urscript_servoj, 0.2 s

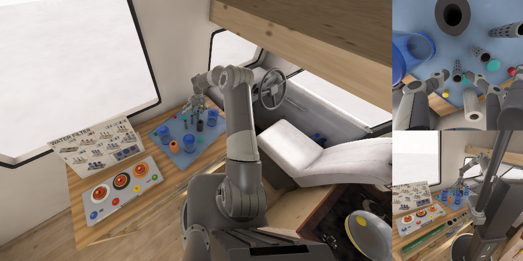R joints 3 59 21 75 -39 58 -81, 716 106 97, 0 0 -100, 3 100 0, 35, tips 0 -31 176, 30 124 157, 0 27 178, -30 121 160. Torso joints 842. Base. Camera 10 154 898, 55 -2 -84, -5 -100 0
servoj([0.0607, 1.0233, 0.3615, 1.3145, -0.6765, 1.0201, -1.4171])
rq_move(197)
set_thumb([0.000, -0.031, 0.176])
set_index([0.030, 0.124, 0.157])
set_middle([0.000, 0.027, 0.178])
set_ring([-0.030, 0.121, 0.160])
set_torso([0.842])
set_base([0.000, 0.000, 0.0000])

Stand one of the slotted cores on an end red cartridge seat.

rq_move(211)
set_thumb([0.000, -0.026, 0.176])
set_middle([0.000, 0.022, 0.178])
set_ring([-0.030, 0.124, 0.157])
set_base([0.000, 0.000, -0.0002])
